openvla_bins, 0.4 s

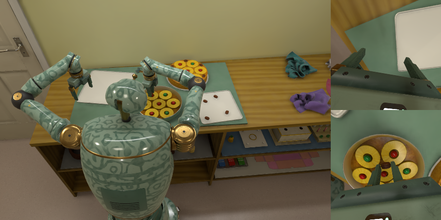R -86 -104 1430, 3 68 73, 38 -69 62, 28. L -460 -104 1325, 1 67 74, 48 -66 58, 110. Base. Camera 1078, -2 -67 -75

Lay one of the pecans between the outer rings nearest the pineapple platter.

92 135 143 129 136 136 62 128 128 128 128 128 128 255 128 128 128
